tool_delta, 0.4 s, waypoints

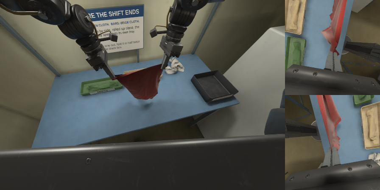R 103 324 379, -17 97 -18, -24 14 96, 2. L -143 324 318, 27 96 -8, 22 -15 -97, 2. Base. Head -3 57. Camera 670, 0 84 54, 100 0 0

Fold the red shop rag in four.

R503501497501496495503 L498499502502502500498 B500500500
